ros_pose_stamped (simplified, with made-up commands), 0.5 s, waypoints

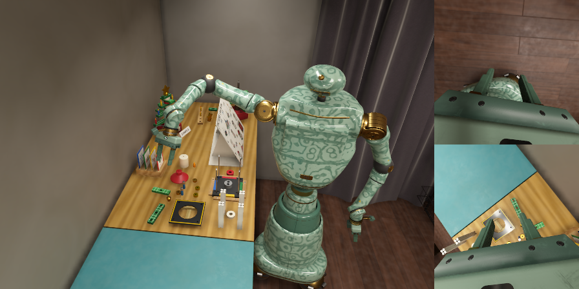R 402 -630 1101, 43 -11 -90, -26 -97 -1, 54. L 25 339 496, -5 19 -98, 100 2 -5, 54. Base. Camera 1409 -79 1954, -79 -24 -56, -29 96 0
right_pose: {position: {x: 0.4021, y: -0.6295, z: 1.1011}, orientation: {x: 0.965, y: -0.126, z: 0.226, w: 0.026}}
right_gripper: {position: 0.0538}
left_pose: {position: {x: 0.0245, y: 0.3393, z: 0.4958}, orientation: {x: -0.699, y: -0.708, z: -0.052, w: 0.085}}
left_gripper: {position: 0.0538}
base: {forward: 0.0000, left: 0.0000, turn_left: 0.000}

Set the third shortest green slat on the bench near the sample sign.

right_pose: {position: {x: 0.4233, y: -0.6562, z: 1.0573}, orientation: {x: 0.967, y: -0.113, z: 0.226, w: 0.022}}
right_gripper: {position: 0.0448}
left_pose: {position: {x: 0.0244, y: 0.3392, z: 0.4959}, orientation: {x: -0.699, y: -0.708, z: -0.052, w: 0.085}}
base: {forward: -0.0001, left: 0.0000, turn_left: 0.000}
